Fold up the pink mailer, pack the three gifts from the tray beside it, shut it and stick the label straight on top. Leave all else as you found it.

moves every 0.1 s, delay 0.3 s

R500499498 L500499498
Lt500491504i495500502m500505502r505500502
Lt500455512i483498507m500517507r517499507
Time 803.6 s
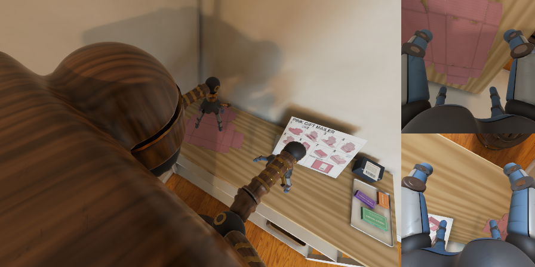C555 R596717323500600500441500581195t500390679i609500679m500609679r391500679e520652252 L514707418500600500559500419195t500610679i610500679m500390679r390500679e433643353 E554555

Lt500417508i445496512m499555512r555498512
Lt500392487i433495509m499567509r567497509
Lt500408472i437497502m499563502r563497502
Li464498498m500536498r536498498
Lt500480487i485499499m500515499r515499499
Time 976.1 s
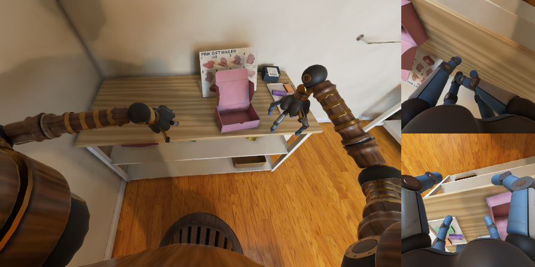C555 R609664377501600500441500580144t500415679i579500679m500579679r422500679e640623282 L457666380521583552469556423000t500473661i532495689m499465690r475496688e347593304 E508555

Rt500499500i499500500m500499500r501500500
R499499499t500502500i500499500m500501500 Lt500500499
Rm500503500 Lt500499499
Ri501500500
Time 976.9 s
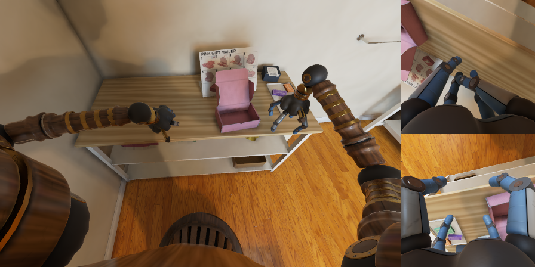C555 R608664377500600500441500580132t500424679i576500679m500576679r425500679e639623282 L457667380521583552469556423000t500473661i532495689m499464690r475496688e347593304 E508555

Lt500499498m500503499 B505483510
Lt500498498m500504499 B508474516
Lt500499499 B510465521
Lt500501501 B512458525
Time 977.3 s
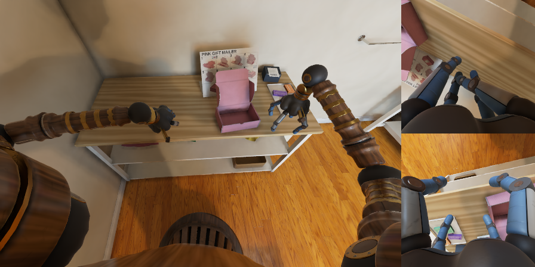C555 R609664378500600500441500580132t500424679i576500679m500576679r425500679e640623281 L457667380521583552469556423000t500473661i532495689m499464691r475496688e347593305 E508555

L501498499500500500500t500500499 B515452529
Lt500500499 B517447533
Lt500495496 B518442536
L501500499t500496497 B519438538
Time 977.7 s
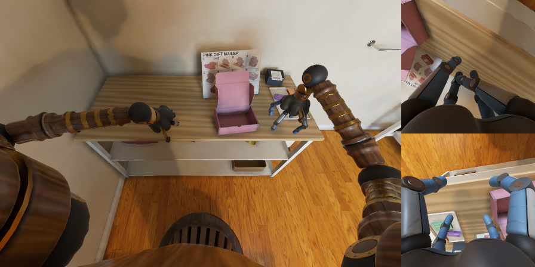C555 R609664378500600500441500580132t500424679i576500679m500576679r425500679e640623282 L457666380521583552469556423000t500474661i532495689m499464690r475496688e347593304 E508555

B521436539
Lt500499499 B521435539
B521435539
Lt500500499 B520436539
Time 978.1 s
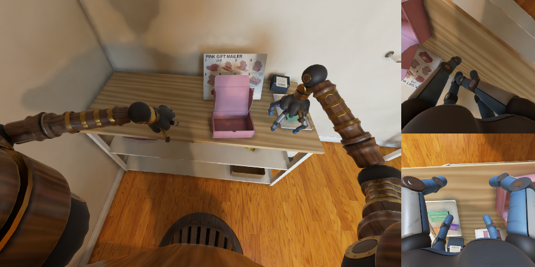C555 R608664378500600500441500580132t500424679i576500679m500576679r425500679e640623283 L457666380521583552469556423000t500472660i532495689m499464691r475496688e347593304 E508555

Lt500500499m500503499 B519439538
B518443536
Lt500494494 B517447532
Lt500497497 B515453529
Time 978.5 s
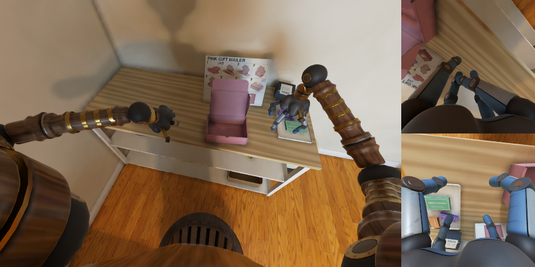C555 R608664378500600500441500580132t500424679i576500679m500576679r425500679e639623282 L457666380521583552469556423000t500473661i532495689m499464690r475496688e346593304 E508555

Lm500501500 B512460525
Lt500504504 B509467520
Lt500498499 B507475515
R498498498 Lt500497498 B505484510
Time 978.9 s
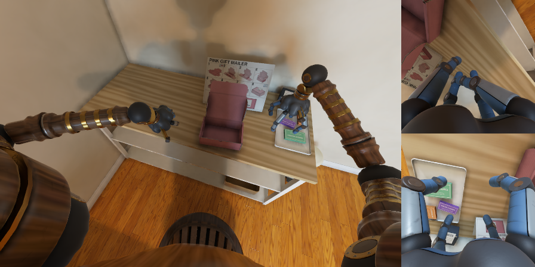C555 R608664377500600500441500580132t500424679i576500679m500576679r425500679e638623282 L457666380521583552469556423000t500472660i532495689m499464690r475496688e346593304 E508555

Lt500494495m500503499 B502493504
Lt500500499
Lt500499499m500502499
hold
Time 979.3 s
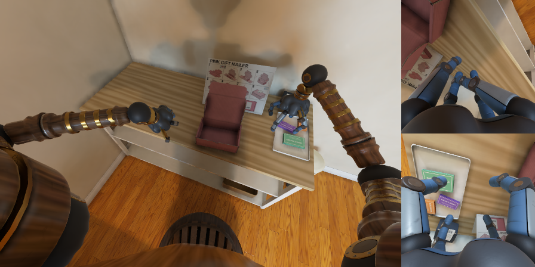C555 R608664377500600500441500580132t500424679i576500679m500576679r425500679e638623282 L456666380521583552469556423000t500472660i532495689m499464690r475496688e345593304 E508555

Lt500499499
hold
Lt500499499m500502500
Lt500501502
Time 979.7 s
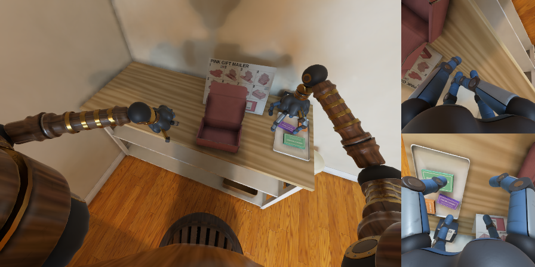C555 R608664377500600500441500580132t500424679i576500679m500576679r425500679e640623282 L457666380521583552469556423000t500472660i532495689m499464690r475496688e347593304 E508555

hold
Lt500499499
R501500500t500501500i499500500m500499500r502500500 Lt500497497
R511504507500506500500t500507500i493500500m500493500r507500500e507486504
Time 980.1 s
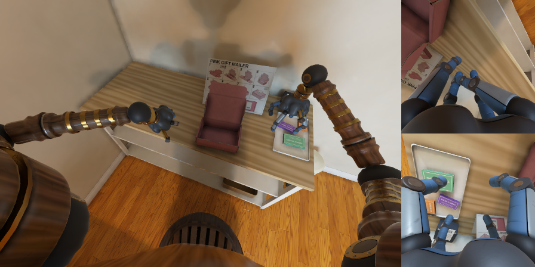C555 R608664377500600500441500580132t500424679i576500679m500576679r425500679e639623282 L457666380521583552469556423000t500473661i532495689m499464690r475496688e347593304 E508555

R525509517500514500500t500512500i488500500m500488500r512500500e514471508 Lt500499499
R534512523500518500500t500512500i488500500m500488500r512500500e509475510 Lt500499499
R535512524501518500500t500512500i488500500m500488500r512500500e499488512
R533512523501518500500t500511500i488500500m500488500r511500500e494494513
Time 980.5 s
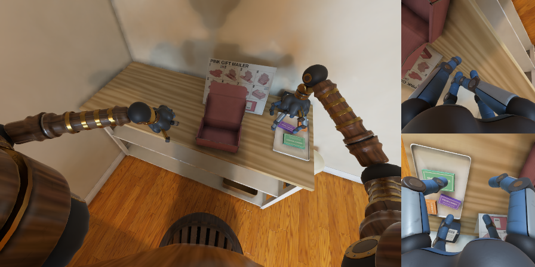C555 R612666380500600500446500584125t500428679i572500679m500573679r428500679e641621283 L457666380521583552469556423000t500472660i532495689m499464690r475496688e347593304 E508555

R532513521501517500500t500505499i492500499m500492499r508500499
R527517518501514499500t500501500i499500500m500499500r501500500
R521520514501511499500t500502500i497500500m500497500r502500500
R514524509501508499500t500511498i486500497m500486497r513500497
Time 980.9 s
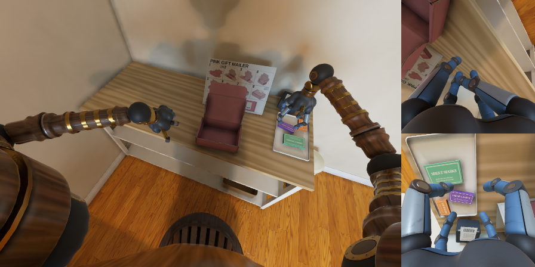C555 R626672390499600499471501596095t500443679i558500679m500558679r442500679e642613287 L457667380521583552469556423000t500472660i532495689m499464690r475496688e347593304 E508555

R507526504501504499500t500503500i498500500m500497500r502500500
R503519501501502499500m500501500
hold
hold
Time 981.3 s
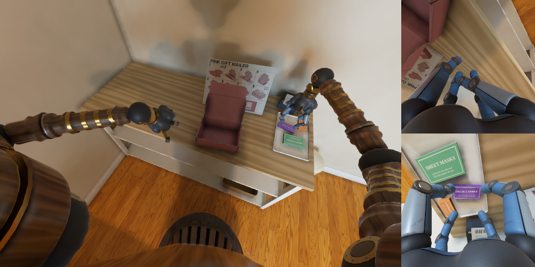C555 R635683396500600499486501599078t500450678i548500678m500548678r451500677e637615292 L457667380521583552469556423000t500472660i532495689m499464690r475496688e347593304 E508555

R499499498t500499500
Rt500501500i499500500m500499500r501500500
R500507500t500503499i495500499m500496499r504500499
R500515501t500501500i499500500m500499500r501500500
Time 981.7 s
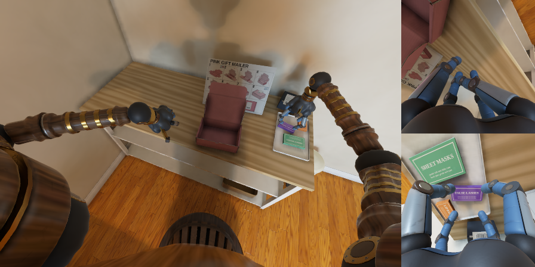C555 R635685397500600500486500599087t500446679i554500679m500554679r446500679e637616292 L457666380521583552469556423000t500472660i532495689m499464690r475496688e347593304 E508555

R500519500
R500519500500501500500e495503504
R500519500
R501517501
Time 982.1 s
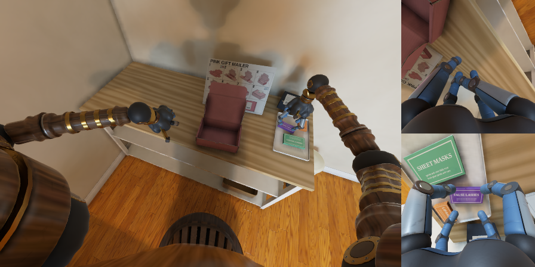C555 R635690397500600500486500599084t500448679i552500679m500552678r448500678e635618292 L457667380521583552469556423000t500472660i532495689m499464690r475496688e347593304 E508555

R501512500
R500504499
hold
Rt500501500i499500500m500499500r501500500
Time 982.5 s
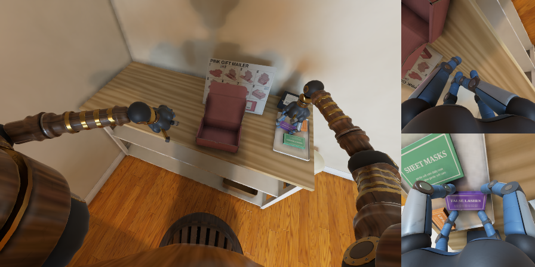C555 R635697398500600500487500599085t500447679i553500679m500552678r447500679e634619293 L457666380521583552469556423000t500472660i532495689m499464690r475496688e347593304 E508555

Rt500507500i493500500m500494500r507500500
Rt500512500i489500500m500489500r511500500
Rt500512500i489500500m500489500r511500500
Rt500501500i497500500m500497500r500499500
Rt500503498i495500498m501494498r506499498
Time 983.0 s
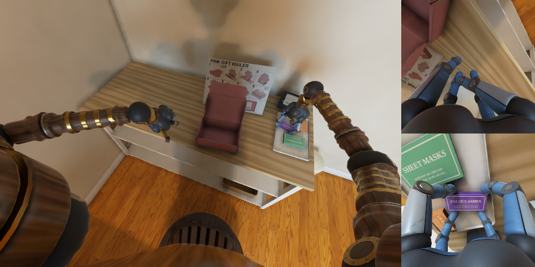C555 R635698398500600500487500599078t500451679i550500679m500549678r451500679e634619293 L457666380521583552469556423000t500472660i532495689m499464690r475496688e347593304 E508555

Rt500509496i487501495m501487495r514498495
Rt500514495i482501493m501482493r520498493
Rt500513495
Ri486504495m504485494r515495494
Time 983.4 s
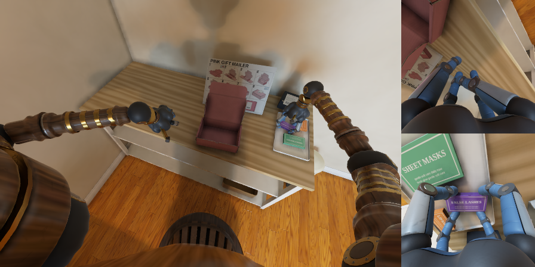C555 R635697398500600500487500599071t500455679i546499679m499546679r453501679e634619293 L457666380521583552469556423000t500472660i532495689m499464690r475496688e347593304 E508555

Ri488507496m506487496r514492495
Ri489508496m507488496r513490495
hold
R500492499i489509496m508488496r513488495
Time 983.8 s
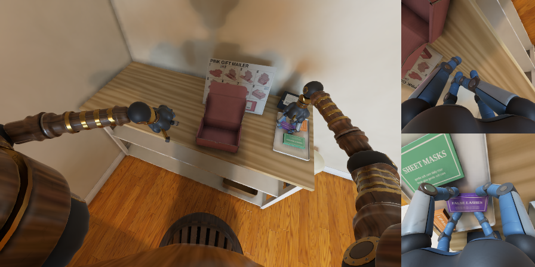C555 R635698398500600500487500599064t500457678i541496677m496541677r458505677e634619293 L457666380521583552469556423000t500472660i532495689m499464690r475496688e347593304 E508555

R500482499
R500477499i489510496m509488496r514487495
R500477499
R500484499i489510496m510488495r514486494
hold
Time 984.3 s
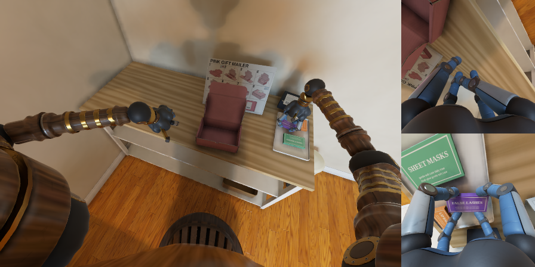C555 R635692398500600500487500599064t500457678i541497677m496541677r458504677e635618293 L457666380521583552469556423000t500472660i532495689m499464690r475496688e347593304 E508555

Ri489511496m511488495
hold
Ri489512496m512488496r514486495
hold
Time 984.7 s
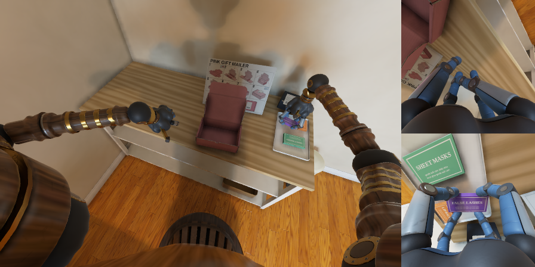C555 R635688398500600500487500599064t500457678i541497677m496541677r458504677e636617293 L457666380521583552469556423000t500472660i532495689m499464690r475496688e347593304 E508555

hold
R501499498
Ri488513495m513487495
hold
R500499499
hold
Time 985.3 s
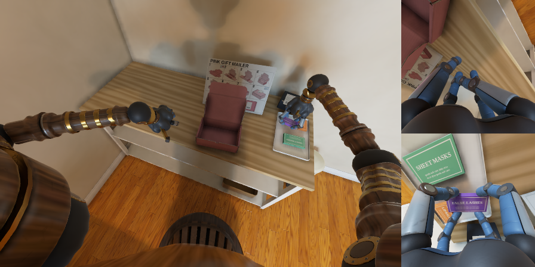C555 R635688397500600500487500599064t500457678i541497677m496542677r458504677e636617293 L457666380521583552469556423000t500472660i532495689m499464690r475496688e347593304 E508555

R498493498
R493476496e505491500
R485465492500498500500e507490498
R475469487500496500500e506496495
R466480482500495500500e503504493
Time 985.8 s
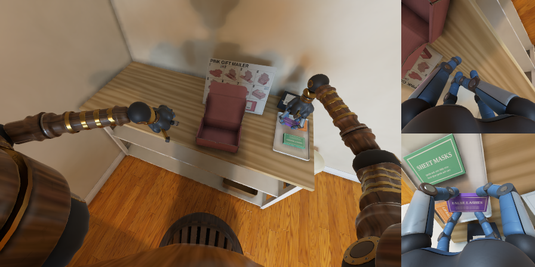C555 R635686397500600500487500599064t500457678i541498677m497542677r458504677e637615292 L457666380521583552469556423000t500472660i532495689m499464690r475496688e346593304 E508555

R458488478500494501500e499511492
R453493476499494501500e497512493
R451496475499493501500e496511496
R450495476499493500500e501500498
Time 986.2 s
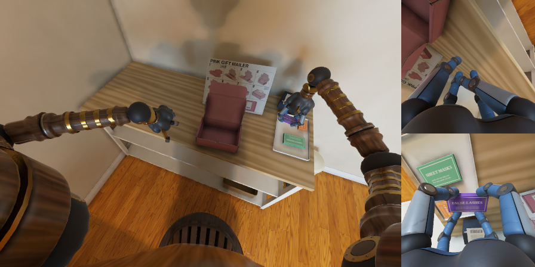C555 R623675391501600501481499598064t500457678i541498677m497542677r458504677e640617287 L457666380521583552469556423000t500472660i532495689m499464690r475496688e347593304 E508555

R450494475499493500500e506489501
R451495475499493501500e507485504
R452496474499493501500e501492506
R451495475499493501500e500489509
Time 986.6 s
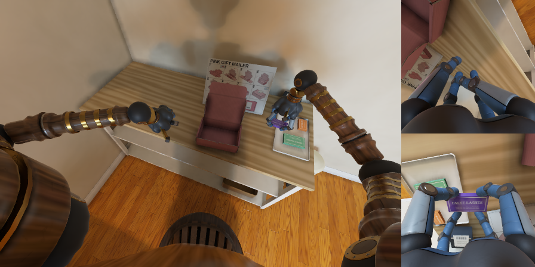C555 R601673381501600501472500596064t500457678i541498677m497542677r458504677e641618285 L457666380521583552469556423000t500472660i532495689m499464690r475496688e347593304 E508555

R450495476499493502500e498489512
R450497477499493501500e492497514
R449499479499493501500e485504517
R449499485499493501500e486491524
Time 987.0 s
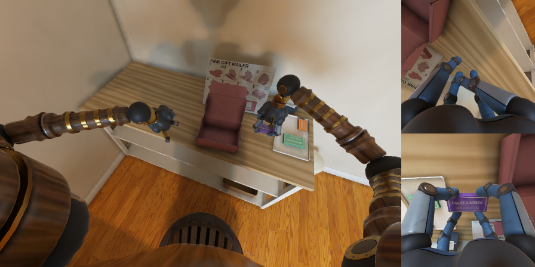C555 R583671372501600501463500593064t500457678i541498677m497542677r458504677e642614287 L457666380521583552469556423000t500472660i532495689m499464690r475496688e347593304 E508555

R450501493500494501500e483485531
R450502502500496501500e474493533
R451502511e466500534
R453502518500499501500e463500533
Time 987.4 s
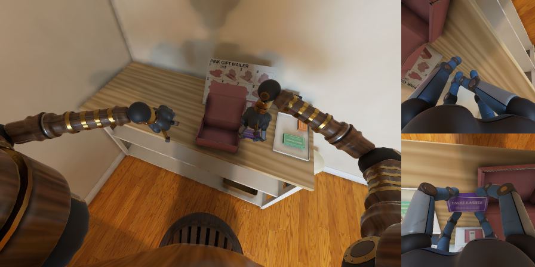C555 R558670363501600500452500588064t500457678i541498677m497542677r458504677e636610298 L457667380521583552469556423000t500472660i532495689m499464690r475496688e347594304 E508555

R456504521e462500531
R461506521e464500526
R470511518
R481517514
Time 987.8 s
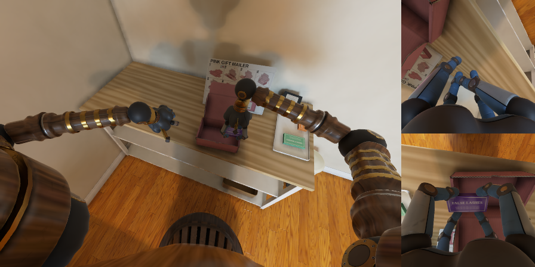C555 R539672368500600500450501587064t500457678i541498677m497542677r458504677e625610309 L457666380521583552469556423000t500472660i532495689m499464690r475496688e347593304 E508555

R492523509
R498525505
R501525502
R501524500
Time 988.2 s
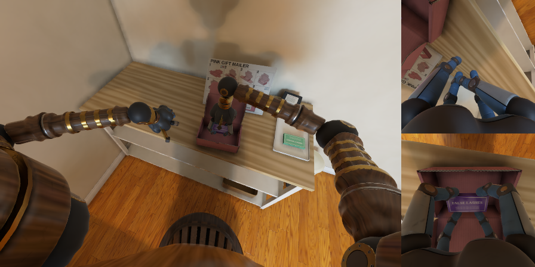C555 R525677376500600499450501587064t500457678i541498677m497542677r458504677e611611318 L457667380521583552469556423000t500472660i532495689m499464690r475496688e347593304 E508555

R502522499e497507498
R501522498
R501521499
R501518499t499507498i493507498m508492497r509492497
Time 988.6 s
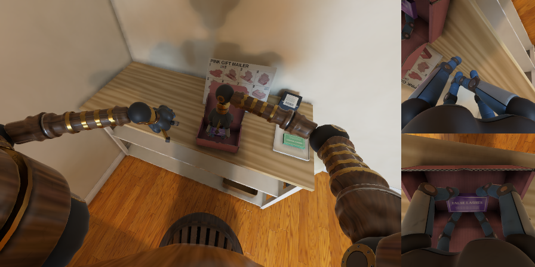C555 R524690378500600500450500587064t500457678i541498677m497542677r458504677e609617316 L457666380521583552469556423000t500472660i532495689m499464690r475496688e347593304 E508555

R501509499t500501500i499501500m501499500r502499500
Rt500499500i501500500m500501500r499500500
Rt500498500i502501500m500501500r498499500
Rt500498500i502501500m501502500r498498500
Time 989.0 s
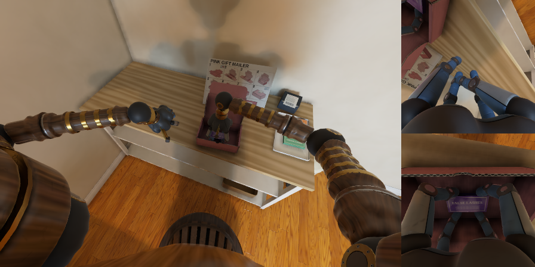C555 R525698378500600500450500587065t500457678i541497677m496542677r458504677e608619315 L457666380521583552469556423000t500472660i532495689m499464690r475496688e347593304 E508555

Rt500497500i503502500m501503500r498498500
Rt500491500i509502500m503509500r492497500
Rt500489501i511503501m504511501r489495501
Rt500489501i508502501m503508501r489495501
Rt500492501r491495501
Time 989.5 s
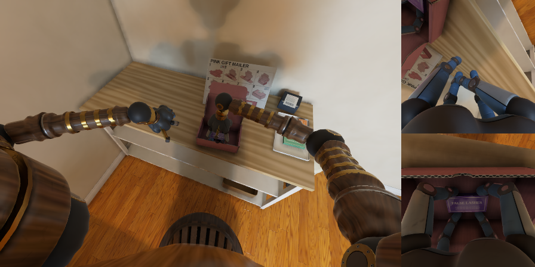C555 R525698378500600500450500587070t500455678i544497677m496545677r455505678e608620315 L457666380521583552469556423000t500472660i532495689m499464690r475496688e347593304 E508555

Ri501501501m501501501r494497501
Rt500501500i498501500m501498500r501499500
Rt500509498i491501498m501490498r511501498
R501500499t500515497i483500496m501483496r519501496
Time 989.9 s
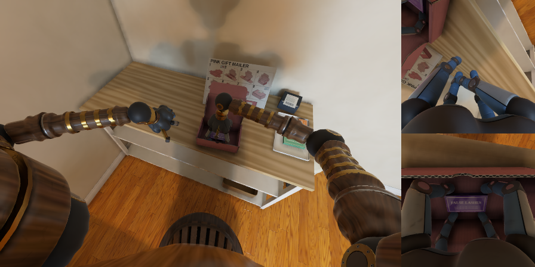C555 R525698378500600500450500587090t500443679i554499678m499554678r445500678e608620315 L457666380521583552469556423000t500472660i532495689m499464690r475496688e347593304 E508555

Rt500514496i483500495m500483495r519501495
Rt500495502i508500502m501509502r493501502
Rt500492503i512502503m502513503r489500503
Rt500491503i513502503m502515503r487499503
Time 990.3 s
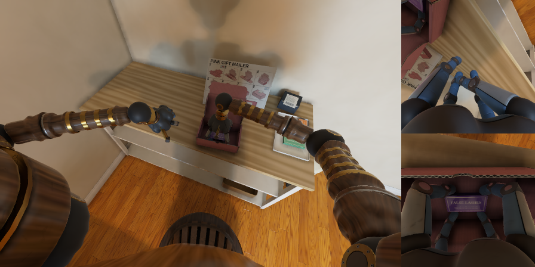C555 R525698378500600500450500587073t500452677i546499677m499544677r454500676e608620315 L457666380521583552469556423000t500472660i532495689m499464690r475496688e347593304 E508555

Rt500494501r494499501
Ri506501501
Rt500497500i506501500m500504500r498500500
Rt500496500i510501500m500508500r493500500
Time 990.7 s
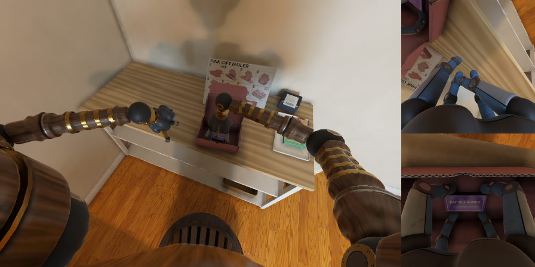C555 R525698378500600500450500587091t500445679i555500679m500556679r445500679e608620315 L457666380521583552469556423000t500472660i532495689m499464690r475496688e347593304 E508555

Ri510500500m500508500
Rr493500500
Rt500500499
Ri502499500m500501500
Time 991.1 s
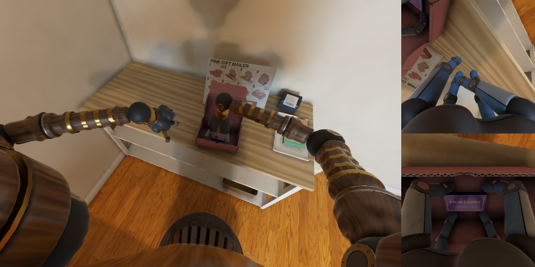C555 R525698378500600500450500587101t500441679i561501679m500561679r441500679e608620315 L457666380521583552469556423000t500472660i532495689m499464690r475496688e347593304 E508555

Rt500503500i499499500m500498500r502500500
Rt500507499i490499499m500490499r511500499
Rt500512498i482500497m500482497r518500497
Rt500497500i496500500m500498500r501500500
Rr494500501
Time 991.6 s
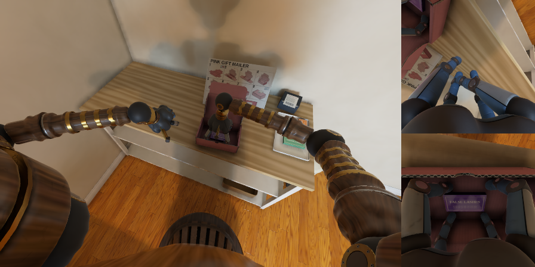C555 R525698378500600500450500587103t500441679i565500679m500564679r438500679e608620315 L457666380521583552469556423000t500472660i532495689m499464690r475496688e347593304 E508555

hold
Ri505500501m499505501r494500501
R501492499i504500501m499504501r496500501
R501471499r496500500
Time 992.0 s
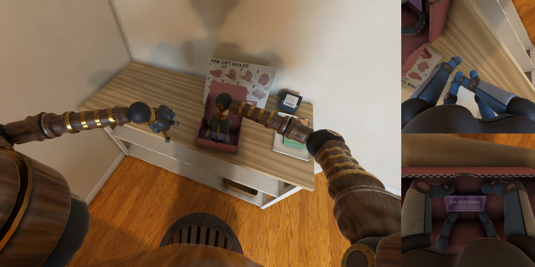C555 R525698378500600500450500587096t500441679i557500678m500557678r443500678e608620315 L457666380521583552469556423000t500472660i532495689m499464690r475496688e347593304 E508555

R502454498i501500500m500501500r499500500e506479509
R505451496i499500500m500499500r501500500e508476509
R511457493t500495500i504500499m500503499r497500500
R519468487t500489500i509500500m500509500r491500500
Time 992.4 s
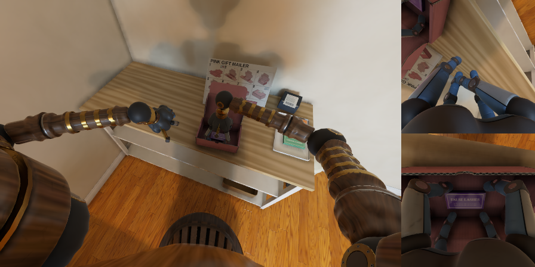C555 R525690378500600500450500587102t500440679i561500679m500562679r438500679e610615316 L457666380521583552469556423000t500472660i532495689m499464690r475496688e347593304 E508555

R528478482t500485500i515500500m500515500r485500500
R537488476499501500500
R543495474e535500473
R546498476e535498471
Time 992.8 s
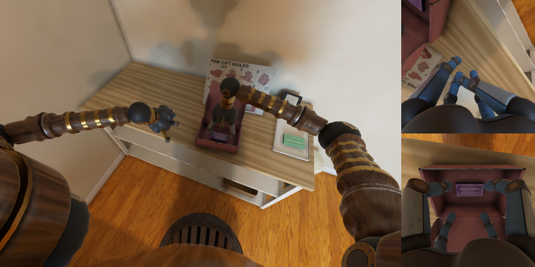C555 R531673374500600501450499587114t500433679i567500679m500566679r434500679e619610313 L457667380521583552469556423000t500472660i532495689m499464690r475496688e347593304 E508555

R547497482499501499500e532498470
R548497489e528497472
R550498496499501500500e526495473
R551499503e523495475
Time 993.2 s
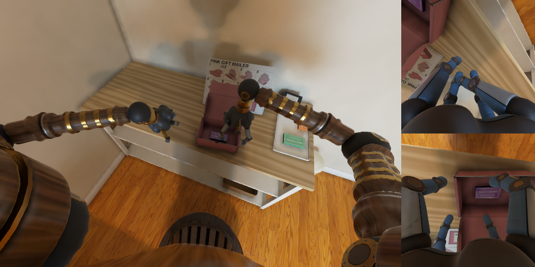C555 R549671364500600501451499587132t500424679i576500679m500576679r424500679e634610300 L457666380521583552469556423000t500472660i532495689m499464690r475496688e347593304 E508555

R552499506500501500500e520493478
R552501506e518493479
R552502505500501499500e516493480
R552503505500502499500e514494481
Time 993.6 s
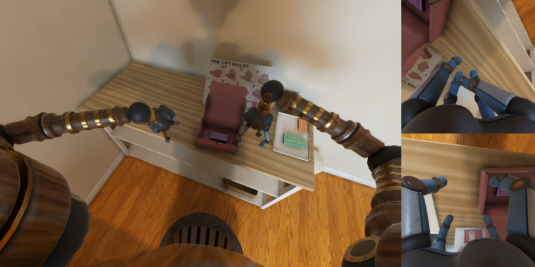C555 R571670364499600500452500588132t500424679i576500679m500576679r424500679e645608288 L457666380521583552469556423000t500472660i532495689m499464690r475496688e347593304 E508555

R552503505e512495482
R552503505e511495483
R552502505e510494485
R551502505501501499500e509494487
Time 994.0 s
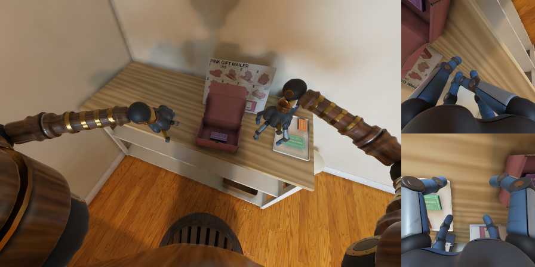C555 R594672366500600500454500589132t500424679i576500679m500576679r424500679e652605278 L457666380521583552469556423000t500472660i532495689m499464690r475496688e347593304 E508555

R551503504500502499500e507494489
R549504504e505495492
R545506504501501500500e504497494
R537511503e502500496
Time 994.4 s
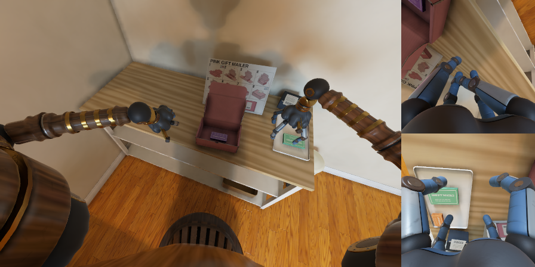C555 R614673369500600500454500589132t500424679i576500679m500576679r424500679e655603272 L457666380521583552469556423000t500472660i532495689m499464690r475496688e347593304 E508555

R527516502500501499500
R516523501
R507523500
R501512499
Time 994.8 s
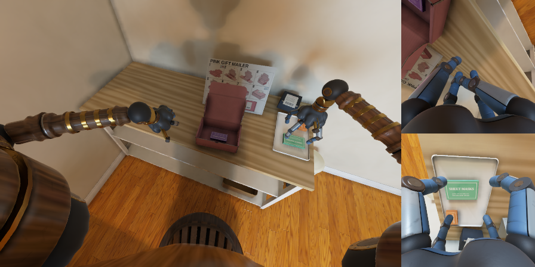C555 R633676371499600500455500590132t500424679i576500679m500576679r424500679e657602269 L457666380521583552469556423000t500472660i532495689m499464690r475496688e346593304 E508555

R499501499501500499500
hold
hold
R499508498
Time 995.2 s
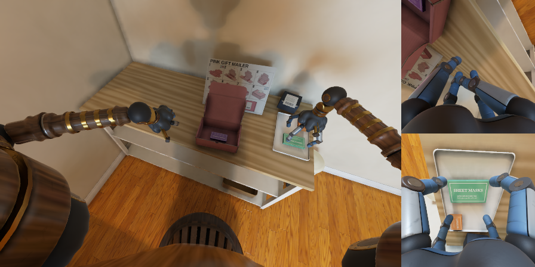C555 R638685371499600499456500590132t500424679i576500679m500576679r424500679e656606268 L457667380521583552469556423000t500472660i532495689m499464690r475496688e346593304 E508555

R499517498
R498520498
R498519498
R499519498e496507503
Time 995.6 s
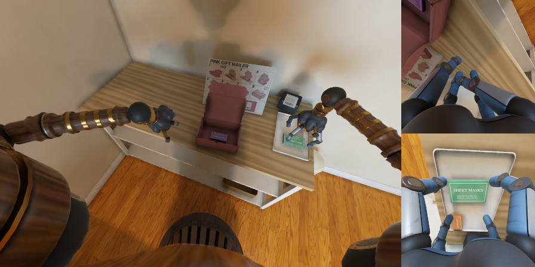C555 R638687371500600500456500590132t500424679i576500679m500576679r424500679e655608268 L457666380521583552469556423000t500472660i532495689m499464690r475496688e347593304 E508555

R498518498
R499510498
R499502499
hold
